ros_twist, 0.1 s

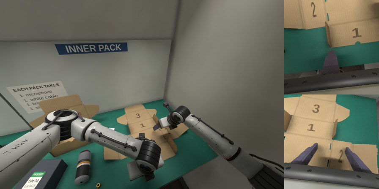R 610 -64 56, 43 23 -87, 48 -88 0, 101. L 340 32 38, 15 9 -98, 47 -88 0, 0. Base. Camera 159 12 589, 84 11 -53, 13 -99 0

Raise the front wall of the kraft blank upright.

right_twist: {linear: {x: 0.020, y: 0.011, z: -0.029}, angular: {x: -0.01, y: -0.05, z: 0.00}}
right_gripper: {position: 0.128}
left_twist: {linear: {x: 0.000, y: 0.000, z: 0.000}, angular: {x: 0.00, y: 0.00, z: 0.00}}
left_gripper: {position: 0.000}
cmd_vel: {linear: {x: 0.000, y: 0.000}, angular: {z: 0.00}}
